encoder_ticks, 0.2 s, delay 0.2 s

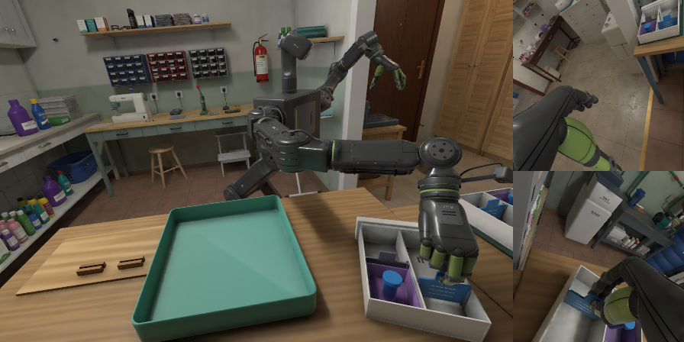R joints 88 38 -84 57 -135 88 -96, 652 -423 80, 5 -6 -100, 40 -91 7, 0, tips 15 39 124, 23 53 126, 6 53 125, -10 43 56, -22 41 51. L joints 29 111 18 123 113 -86 37, 304 336 312, 0 0 -100, -100 0 0, 96, tips 15 12 123, 21 -106 124, 4 -106 125, -13 -107 122, -28 -104 102. Torso joints 318. Base. Camera 623 -873 465, -63 66 -42, 75 66 -8
3053,2478,1093,2692,517,3052,960,0,15,39,124,23,53,126,6,53,125,-10,43,56,-22,41,51,2383,3310,2251,3452,3329,1065,2473,96,15,12,123,21,-106,124,4,-106,125,-13,-107,122,-28,-104,102,318,0,0,2048

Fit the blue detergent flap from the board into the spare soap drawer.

3040,2478,1090,2689,515,3040,968,0,16,55,118,22,45,122,5,45,121,-10,43,56,-21,41,51,2381,3311,2252,3451,3330,1066,2473,96,15,12,123,21,-106,124,4,-106,125,-13,-107,122,-28,-104,102,318,0,0,2048
